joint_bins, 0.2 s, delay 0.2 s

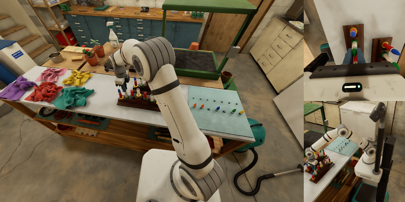R joints -41 40 83 0 57 -45, 523 409 145, 0 1 -100, 100 -7 0, 16. Torso joints 562. Base. Camera -2 159 707, 62 7 -78, 11 -99 0

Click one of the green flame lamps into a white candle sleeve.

128 130 128 128 126 128 0 128 128 128 128
